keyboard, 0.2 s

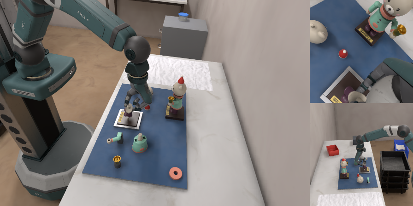R -57 472 513, -57 82 5, 81 57 -10, 6, tips 16 32 123, 15 62 125, 7 45 65. Camera 554, 5 66 75, 100 -7 0

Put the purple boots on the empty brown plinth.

> a2 f4 s2 e4 x6
